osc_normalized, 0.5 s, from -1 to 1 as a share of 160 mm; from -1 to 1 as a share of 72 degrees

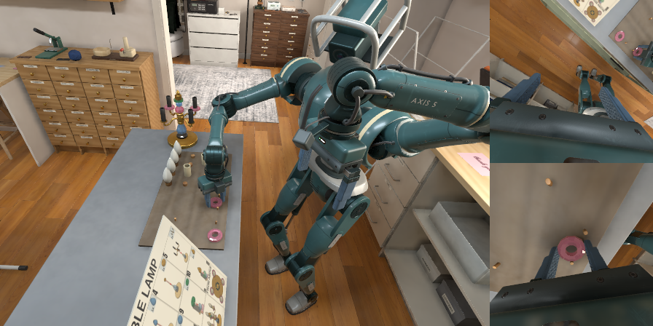R 468 -22 24, 0 1 -100, -99 -14 0, 48. L 370 348 402, 0 0 -100, 0 -100 0, 110. Base. Camera 688 653 763, -34 -71 -62, -92 40 5

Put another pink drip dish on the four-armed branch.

[0.021, -0.136, 0.360, 0.000, -0.001, 0.045, 0.31, 0.000, 0.000, 0.000, 0.000, 0.000, 0.000, -1.00, 0.000, 0.000, 0.000]
